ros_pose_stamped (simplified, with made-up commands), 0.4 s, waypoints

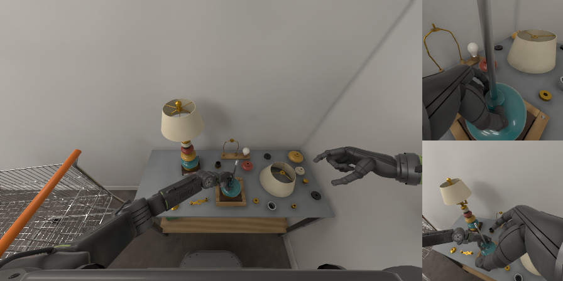R 318 -300 485, -14 77 -62, 99 9 -11, 38, tips 13 5 105, 12 74 105, 5 36 62, -9 34 55, -18 33 50. L 458 -111 91, -27 -51 -82, -90 44 2, 19, tips 17 -17 92, 16 -59 92, 6 -38 53, -9 -36 47, -18 -35 43. Base. Head 0 48. Camera 131 -2 807, 67 0 -74, 0 -100 0
right_pose: {position: {x: 0.3182, y: -0.3002, z: 0.4853}, orientation: {x: -0.624, y: -0.649, z: -0.257, w: 0.352}}
right_gripper: {position: 0.0376}
right_thumb: {thumb_x: 0.0125, thumb_y: 0.0049, thumb_z: 0.1046}
right_index: {index_x: 0.0125, index_y: 0.0740, index_z: 0.1053}
right_middle: {middle_x: 0.0053, middle_y: 0.0363, middle_z: 0.0621}
right_ring: {ring_x: -0.0087, ring_y: 0.0341, ring_z: 0.0552}
right_little: {little_x: -0.0177, little_y: 0.0331, little_z: 0.0498}
left_pose: {position: {x: 0.4580, y: -0.1108, z: 0.0910}, orientation: {x: 0.505, y: -0.808, z: 0.154, w: 0.262}}
left_gripper: {position: 0.0189}
left_thumb: {thumb_x: 0.0165, thumb_y: -0.0171, thumb_z: 0.0918}
left_index: {index_x: 0.0161, index_y: -0.0593, index_z: 0.0922}
left_middle: {middle_x: 0.0056, middle_y: -0.0379, middle_z: 0.0529}
left_ring: {ring_x: -0.0089, ring_y: -0.0359, ring_z: 0.0472}
left_little: {little_x: -0.0185, little_y: -0.0350, little_z: 0.0427}
base: {forward: 0.0000, left: 0.0000, turn_left: 0.000}
head: {pan: 0.001, tilt: 0.836}

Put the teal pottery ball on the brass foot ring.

right_pose: {position: {x: 0.3185, y: -0.3005, z: 0.4852}, orientation: {x: -0.624, y: -0.649, z: -0.257, w: 0.352}}
right_gripper: {position: 0.0382}
right_thumb: {thumb_x: 0.0124, thumb_y: 0.0042, thumb_z: 0.1046}
right_index: {index_x: 0.0120, index_y: 0.0742, index_z: 0.1053}
right_middle: {middle_x: 0.0053, middle_y: 0.0367, middle_z: 0.0621}
right_ring: {ring_x: -0.0087, ring_y: 0.0341, ring_z: 0.0553}
right_little: {little_x: -0.0173, little_y: 0.0331, little_z: 0.0498}
left_pose: {position: {x: 0.4581, y: -0.1110, z: 0.0911}, orientation: {x: 0.505, y: -0.808, z: 0.154, w: 0.262}}
left_gripper: {position: 0.0315}
left_thumb: {thumb_x: 0.0134, thumb_y: -0.0086, thumb_z: 0.0908}
left_index: {index_x: 0.0141, index_y: -0.0691, index_z: 0.0912}
left_middle: {middle_x: 0.0056, middle_y: -0.0364, middle_z: 0.0585}
left_ring: {ring_x: -0.0089, ring_y: -0.0347, ring_z: 0.0508}
left_little: {little_x: -0.0180, little_y: -0.0340, little_z: 0.0453}
